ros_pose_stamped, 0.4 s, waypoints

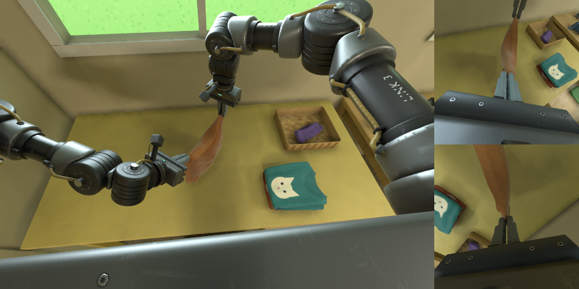R 594 -73 1082, 0 1 -100, 61 79 0, 5. L 409 70 1085, 60 -47 -65, -61 -79 1, 4. Base. Head -6 57. Camera 118 -4 1606, 54 -6 -84, -10 -100 0
right_pose: {position: {x: 0.5942, y: -0.0725, z: 1.0818}, orientation: {x: -0.321, y: -0.947, z: -0.003, w: 0.003}}
right_gripper: {position: 0.0054}
left_pose: {position: {x: 0.4086, y: 0.0702, z: 1.0848}, orientation: {x: 0.860, y: -0.290, z: 0.397, w: 0.139}}
left_gripper: {position: 0.0038}
base: {forward: 0.0000, left: 0.0000, turn_left: 0.000}
head: {pan: -0.100, tilt: 1.001}

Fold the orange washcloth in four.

right_pose: {position: {x: 0.5514, y: -0.0984, z: 1.0918}, orientation: {x: -0.383, y: -0.923, z: -0.016, w: 0.042}}
right_gripper: {position: 0.0069}
left_pose: {position: {x: 0.3887, y: 0.0722, z: 1.0948}, orientation: {x: 0.865, y: -0.363, z: 0.320, w: 0.130}}
left_gripper: {position: 0.0000}
base: {forward: -0.0001, left: 0.0000, turn_left: 0.000}
head: {pan: -0.098, tilt: 1.000}
